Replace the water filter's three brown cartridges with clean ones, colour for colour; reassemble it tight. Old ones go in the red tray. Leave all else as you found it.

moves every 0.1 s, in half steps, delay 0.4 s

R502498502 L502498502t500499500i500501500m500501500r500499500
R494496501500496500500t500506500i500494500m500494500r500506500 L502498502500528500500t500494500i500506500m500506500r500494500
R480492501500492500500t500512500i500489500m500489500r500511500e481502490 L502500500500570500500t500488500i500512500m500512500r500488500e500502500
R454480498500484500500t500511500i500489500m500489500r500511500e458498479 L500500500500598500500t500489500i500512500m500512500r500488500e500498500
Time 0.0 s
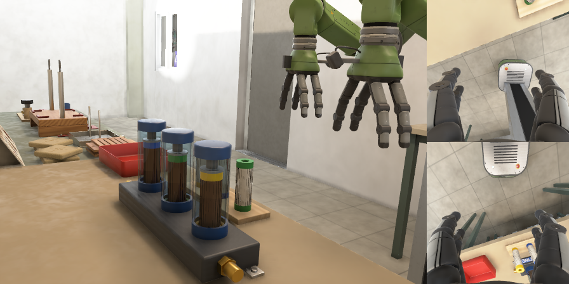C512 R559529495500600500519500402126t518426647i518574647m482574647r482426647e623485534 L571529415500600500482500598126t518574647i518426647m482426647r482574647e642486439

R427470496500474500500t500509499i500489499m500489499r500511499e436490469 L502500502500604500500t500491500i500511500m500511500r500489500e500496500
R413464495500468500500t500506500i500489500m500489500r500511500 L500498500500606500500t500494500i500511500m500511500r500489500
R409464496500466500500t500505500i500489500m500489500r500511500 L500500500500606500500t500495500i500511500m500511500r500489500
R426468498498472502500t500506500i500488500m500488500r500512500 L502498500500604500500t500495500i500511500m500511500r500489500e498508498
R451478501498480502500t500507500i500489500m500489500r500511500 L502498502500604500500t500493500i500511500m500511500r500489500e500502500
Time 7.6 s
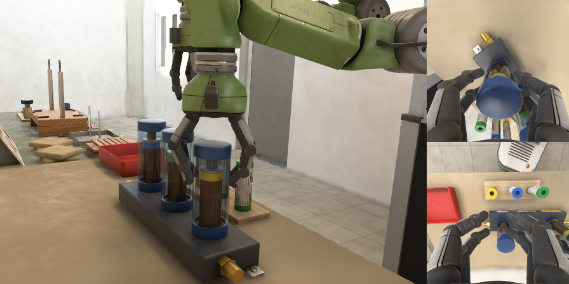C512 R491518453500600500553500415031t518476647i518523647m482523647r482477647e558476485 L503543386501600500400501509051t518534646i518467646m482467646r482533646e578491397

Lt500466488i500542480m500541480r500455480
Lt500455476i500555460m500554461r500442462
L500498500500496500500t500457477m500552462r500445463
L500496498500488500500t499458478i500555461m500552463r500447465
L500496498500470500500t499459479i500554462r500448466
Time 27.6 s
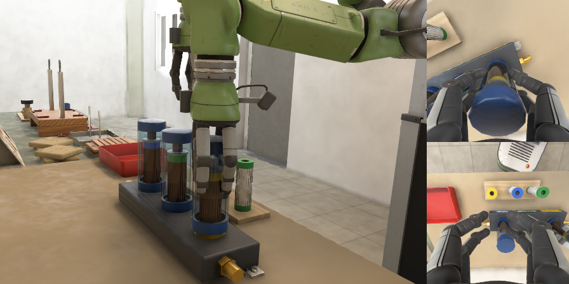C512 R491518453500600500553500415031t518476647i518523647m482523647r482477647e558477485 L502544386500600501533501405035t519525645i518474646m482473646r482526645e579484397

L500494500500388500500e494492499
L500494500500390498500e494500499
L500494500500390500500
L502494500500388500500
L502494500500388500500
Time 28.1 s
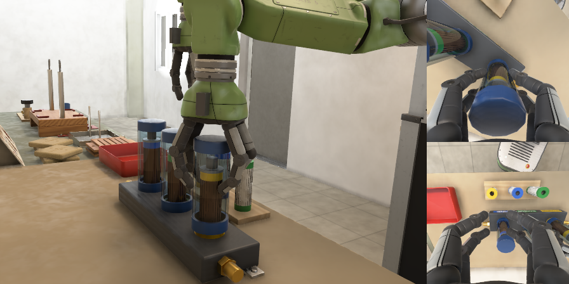C512 R491518453500600500553500415031t518476647i518523647m482523647r482477647e558477485 L502544386500600500598500481035t519525645i518474646m482474646r482526645e579480397

L502494500500390500500
L502494500500390500500
L502494500500392500500
L502494500500410500500
L502496500502434500500
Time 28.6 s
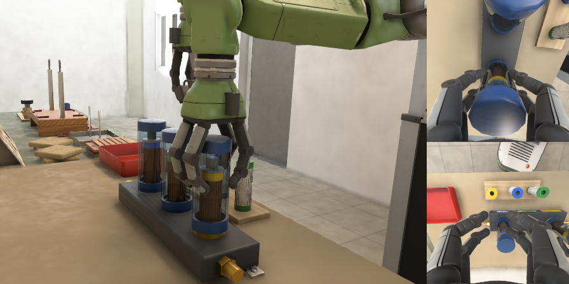C512 R491518453500600500553500415031t518476647i518523647m482523647r482477647e558477485 L502544386500600500566500575035t519525645i518474645m482474646r482526645e579477397

L502496502502462500500
L502494502
L502492502
L502490502
hold
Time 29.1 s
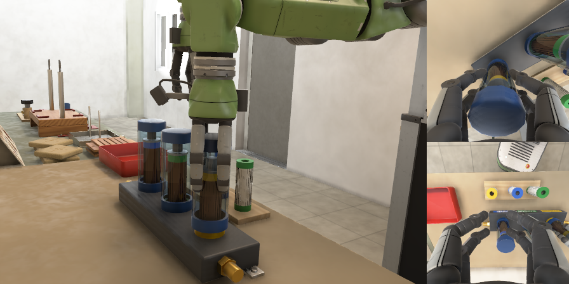C512 R491518453500600500553500415031t518476647i518523647m482523647r482477647e558477485 L502543385500600500499500600035t519525645i518474645m482473646r482526645e578473397

hold
hold
hold
hold
hold
L504496501
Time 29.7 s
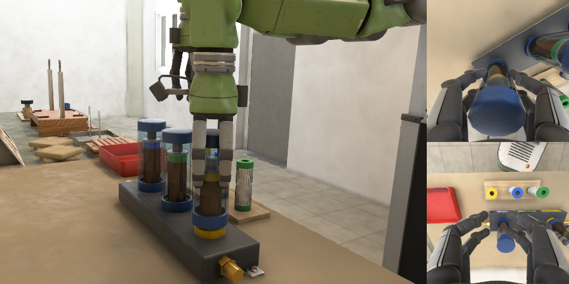C512 R491518453500600500553500415031t518476647i518523647m482523647r482477647e558477485 L502542386500600500499500600035t519525645i518474645m482473646r482526645e578473397

hold
hold
Le502550502
Le502550502
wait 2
L502482502t499461479i501555462m501555462r501446463
L502464502
L502444502
L502426500
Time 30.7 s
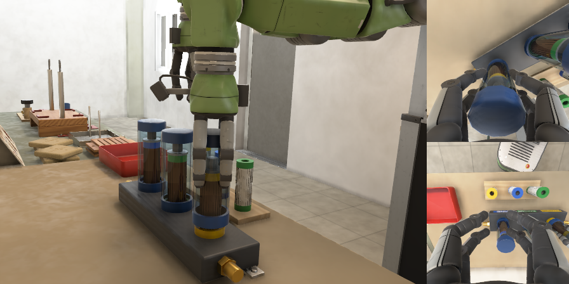C512 R491518453500600500553500415031t518476647i518523647m482523647r482477647e558477485 L502542386500600500499500600035t519525645i518474645m482473646r482526645e579473397

L502416500
L502416500
L502426498
R502498498 L502438491
R505500485 L508460472
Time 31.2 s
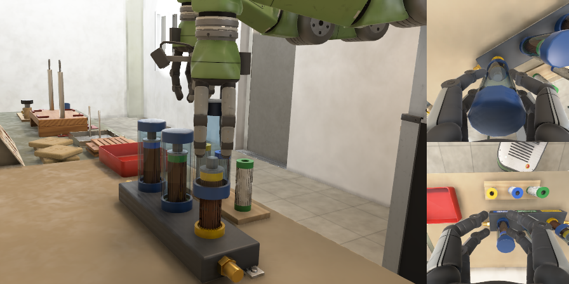C512 R491518453500600500553500415031t518476647i518523647m482523647r482477647e558477485 L503526385500600500499500600035t519525645i518474645m482474646r482526645e579473397

R509500467 L513482448
R513500438 L518494424
R517500410 L522496407i501555461m501555462r501446463
R520502397 L525498400
R519502395 L525500400
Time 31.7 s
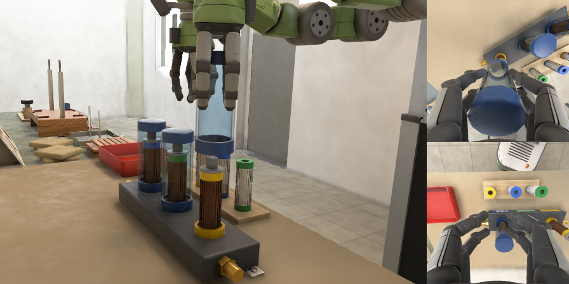C512 R492518449500600500553500415031t518476647i518523647m482523647r482476647e557477483 L504513379500600500499500600035t519525645i518474645m482474646r482526645e576471395

R519502395 L523498401498500500500i501555462m501555462r501446463
R519500395 L521498403
R520500397e482482440 L522498405i501555462m501555462r501446463
R520500397 L524496404t498462479i501555461m501555461r501446463
R518500398 L524496406i501555461m501555461r501446463
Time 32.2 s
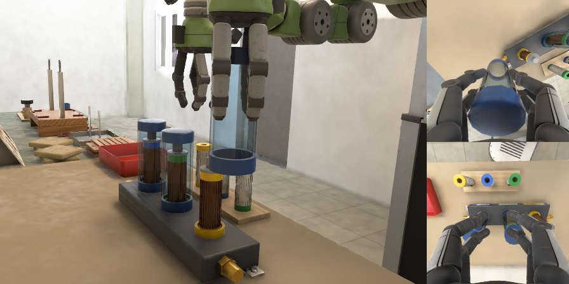C512 R496519422500600501553501415031t518476647i518523647m482524647r482476647e553477470 L509513352500600501499499600035t519525645i518474645m482474646r482526645e576471386

R517504404 L521498413i501555461m501555462r501446463
R515518423 L515496437i501555461m501555461r501446463
R510532446 L510496463i501555461m501555461r501446463
R506536474 L505496487i501555461m501555461r501446463
R503532495 Li501555461m501555461r501446463
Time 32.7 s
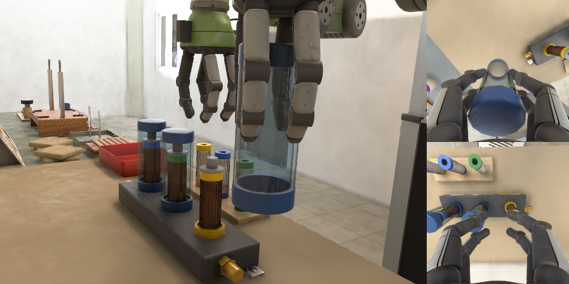C512 R501520393500600501553501415031t518476647i518524647m482524647r482476647e548472452 L515513326500600501499499600035t519525645i518474645m482473646r482526645e573469373

R501520504498502500500 Li501555461m501555461r501446463
Li501555461m501555461r501446463
Li501555461m501555461r501446463
Lt499462480i501555461m501555462r501446463
Li501555461m501555462r501446463
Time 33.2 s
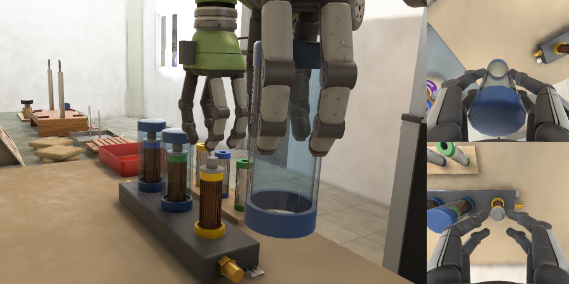C512 R502529385500600501553500415031t518476647i518524647m482524647r482476647e548474447 L516513320500600500499500600035t519525645i518474645m482473646r482526645e572469371

Li501555461m501555462r501446463
R503498505 L503496505i501555461m501555462r501446463
R504496507 Li501555461m501555462r502446463
R503496505 L501496506i501555461m502555462r502446463
L501496504i502555461m502555462r502446463
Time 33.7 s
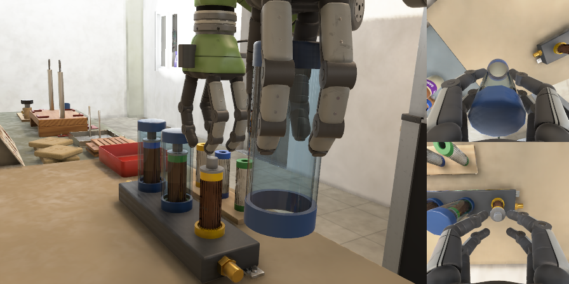C512 R502529385500600500553500415031t518476647i518524647m482524647r482476647e548475447 L516513320500600500499500600035t519525645i518474645m482474646r482526645e572469370

Li502555461m502555462r502446463
Li502555461m502555461r502446463
R502506502 Li502555461m502555461r502446463
R502518502 Li502555461m502555461r502446463
R503530503e500504502 Li502555461m502555461r502446463
R503542503 Li502555461m502555461r502446463
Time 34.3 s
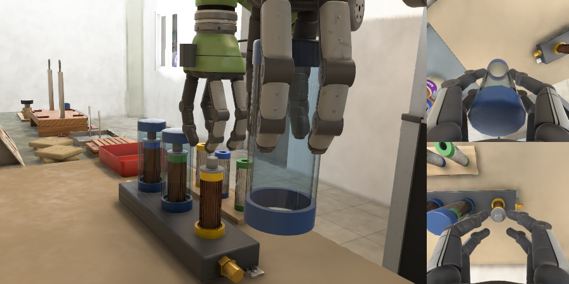C512 R502528385500600500553500415031t518476647i518524647m482524647r482476647e548475447 L516513321500600500499500600035t519525645i518474645m482474646r482526645e572469371

R503544503 Li502555461m502555461r502446463
R503538503 Li502555461m502555461r502446463
R502524502t500506500i500494500m500494500r500506500 Li502555461m502555461r502446463
R502512502t500511500i500489500m500488500r500512500 Li502555461m502555461r502446463
Rt500503499i500494498m500494498r500506498 Li502555461m502555461r502446463
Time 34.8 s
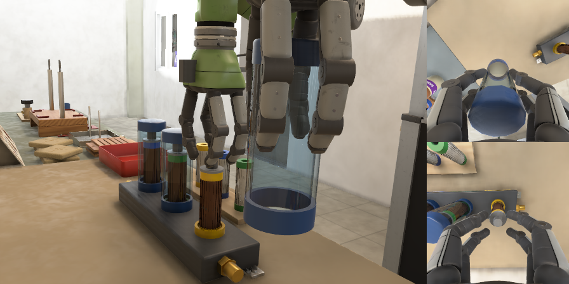C512 R503537385500600501553500415031t518476647i518524647m482524647r482476647e548477448 L516512321500600500499500600035t519525645i518474645m482474646r482526645e572469371

Rt500511496i500483494m500483494r500517494 Li502555461m502555461r502446463
Rt500501500i500496500m500497500r500503500 Li502555461m502555461r502446463
Rt500505499i500493498m500493498r500507498 Li502555461m502555461r502446463
Rt500510496i500484493m500484493r500517492 Li502555461m502555461r502446463
Rt500516492i500478488m500478488r500524487 Li502555461m502555461r502446463
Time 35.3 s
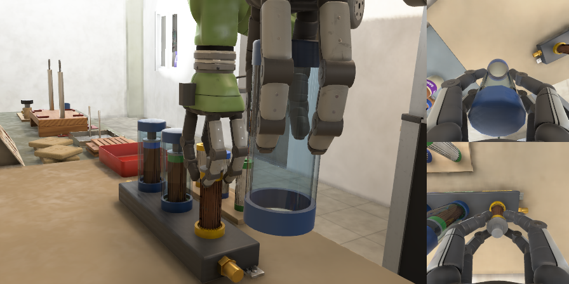C512 R503541385500600500553500415016t518483646i518515646m482515646r482485646e548479448 L516513321500600500499500600035t519525645i518474645m482474646r482526645e572469371

Rt500513494i500480490m500481490r500521489 Li502555461m502555461r502446463
Ri500482491m500482491r500520490 Li502555461m502555461r502446463
Li502555461m502555461r502446463
Li502555461m502555461r502446463
Li502555461m502555461r502446463
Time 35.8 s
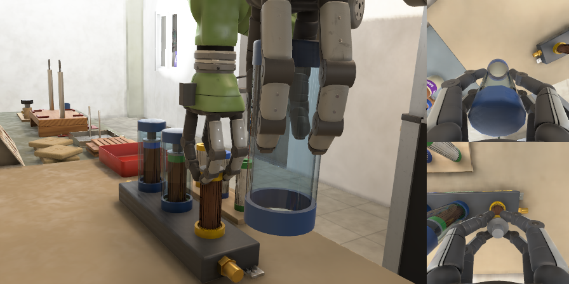C512 R503542385500600500553500415006t519488644i518511644m482510644r482489645e548479448 L516513321500600500499500600035t519525645i518474645m482474646r482526645e572469371

R503496503 Li502555461m502555461r502446463
Li502555461m502555461r502446463
Li502555461m502555461r502446463
Li502555461m502555461r502446463
Li502555461m502555461r502446463
R503494503 Li502555461m502555461r502446463
R503486503 Li502555461m502555461r502446463
R503474503 Li502555461m502555461r502446463
R500460502t499513494i500479489m500479489r500523488 Li502555461m502555461r502446463
R500450502t499515493i500476487m500476487r500526486 Li502555461m502555461r502446463
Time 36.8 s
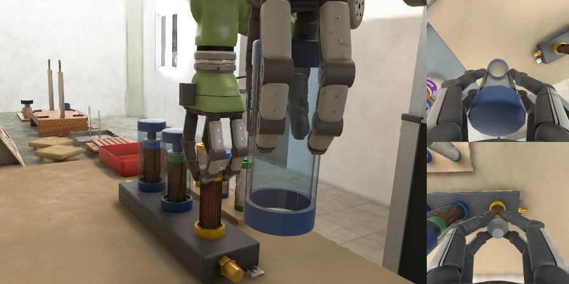C512 R503542385500600500553500415006t519489644i518511644m482510644r482489645e549479448 L516513321500600500499500600035t519525645i518474645m482474646r482526645e572469371

R503432503t499517491i501473484m501473484r500529483 Li502555461m502555461r502446463
R504410507 Li502555461m502555461r502446463
R510430526m501474485 Li502555461m502555461r502446463
R512456544t499516492m501474485 Li502555461m502555461r502446463
R516480572 Li502555461m502555461r502446463
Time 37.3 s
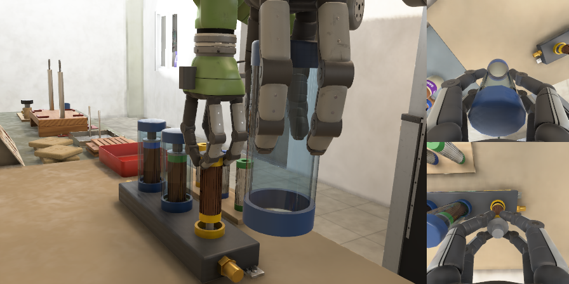C512 R502531385500600500553500415005t519489644i518510644m482510644r482489645e549475448 L516512321500600500499500600035t519525645i518474645m482474646r482526645e572469371

R517492595 Li502555461m502555461r502446463
R512500608 Li502555461m502555461r502446463
R498502611 Li502555461m502555461r502446463
R479504607 Li502555461m502555461r502446463
R461504601 Lt498462481i502555461m502555461r502446463
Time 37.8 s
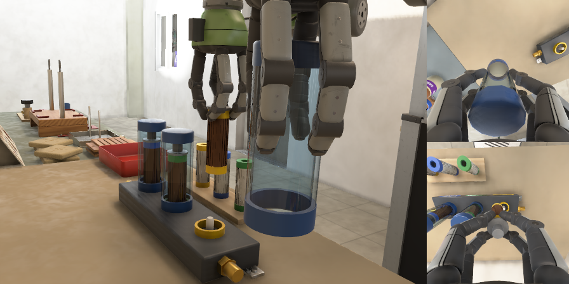C512 R505519399500600499553500415005t519489644i518510644m482510644r482489645e553476458 L516513321500600500499500600035t519525645i518474645m482474646r482526645e572469371

R450504595 Li502555461m502555461r502446463
R443504595 Li502555461m502555461r502446463
R443502595 Lt499462480i502555461m502555461r502446463
R445500594 Li502555461m502555461r502446463
R445498594 Li502555461m502555461r502446463
